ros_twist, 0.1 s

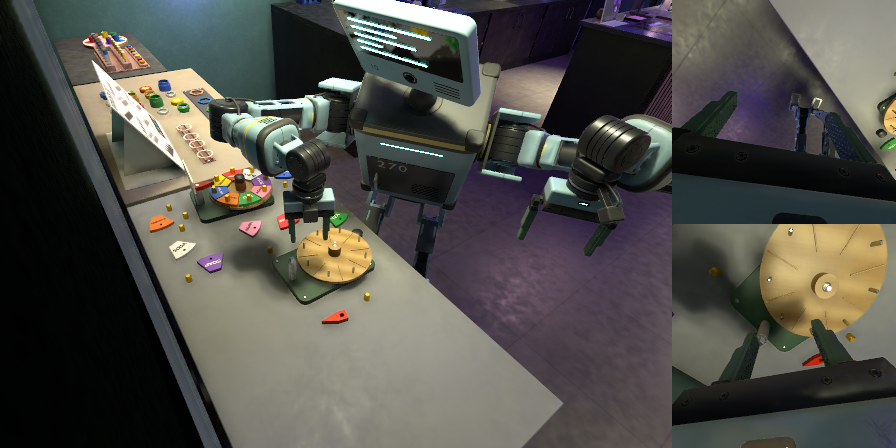R 485 -173 130, 0 1 -100, -47 88 1, 66. L 457 329 265, 0 0 -100, 0 -100 0, 110. Base. Camera 1098 77 740, -73 -22 -65, -32 94 5

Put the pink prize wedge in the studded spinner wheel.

right_twist: {linear: {x: 0.129, y: -0.192, z: 0.001}, angular: {x: 0.02, y: 0.02, z: -0.27}}
right_gripper: {position: 0.066}
left_twist: {linear: {x: 0.000, y: 0.000, z: 0.000}, angular: {x: 0.00, y: 0.00, z: 0.00}}
left_gripper: {position: 0.110}
cmd_vel: {linear: {x: 0.000, y: 0.000}, angular: {z: 0.00}}
